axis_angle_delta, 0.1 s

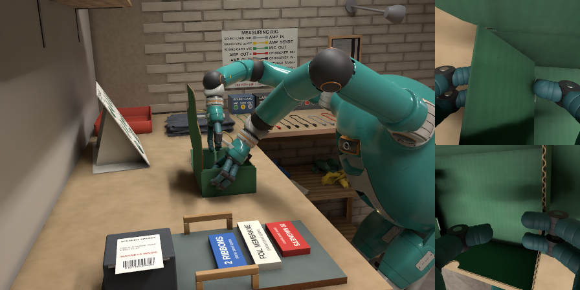R 560 -92 70, 5 36 -93, 2 -93 -36, 26, tips 0 -22 130, 12 21 131, -12 21 130. L 604 97 34, 66 4 -75, 3 -100 -3, 47, tips 0 33 130, 12 -31 131, -12 -31 130. Base. Camera 749 1202 455, -14 -95 -27, -99 16 -3

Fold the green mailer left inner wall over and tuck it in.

right position: -0.1 0.0 -1.6; rotation: 0.64 0.76 0.07 1.6; gripper: 3.4; thumb: 0.0 0.0 -0.1; index: 0.0 0.9 0.5; middle: 0.0 0.6 0.4
left position: 0.1 0.3 -0.1; rotation: -0.82 -0.02 -0.58 0.9; gripper: 3.0; thumb: 0.0 -1.2 -0.4; index: 0.0 0.8 -0.3; middle: 0.0 0.9 -0.3
base: 0.0 0.0 0.0
